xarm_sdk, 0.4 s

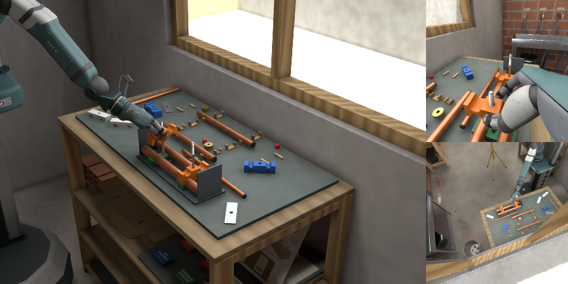R 580 471 126, 4 66 -75, 100 -3 2, 14, tips 14 26 124, 16 65 125, 7 45 63. Base. Camera 1819 -240 853, -71 52 -47, 59 80 -1
arm.set_servo_cartesian([580.5, 470.8, 126.5, 178.2, -41.7, 89.6])
arm.set_gripper_position(124)
arm.move_thumb(14.4, 26.3, 124.0)
arm.move_index(15.6, 65.3, 125.5)
arm.move_middle(6.9, 45.3, 62.6)
base.move(0.0, 0.0, 0.0)

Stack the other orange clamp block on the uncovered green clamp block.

arm.set_servo_cartesian([580.2, 470.5, 119.6, 178.2, -41.6, 89.5])
arm.set_gripper_position(3)
arm.move_thumb(17.1, 45.7, 118.6)
arm.move_index(18.1, 47.8, 119.7)
arm.move_middle(6.9, 45.4, 62.6)
base.move(0.3, 0.0, 0.0)
